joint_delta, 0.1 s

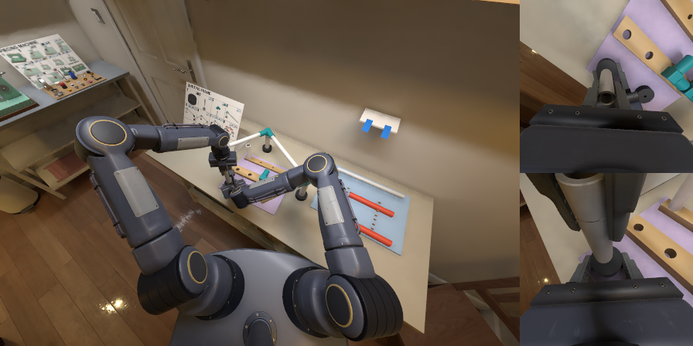R joints -9 92 39 90 -150 53 102, 499 212 28, 64 42 -64, 55 -84 0, 55. L joints 25 47 36 96 -56 60 48, 500 214 122, 0 0 -100, 17 -99 0, 26. Torso joints 571. Base. Camera 46 9 775, 58 7 -81, 11 -99 0

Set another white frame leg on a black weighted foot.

R499500500499502500498490 L506507509497491505504492 B500500500
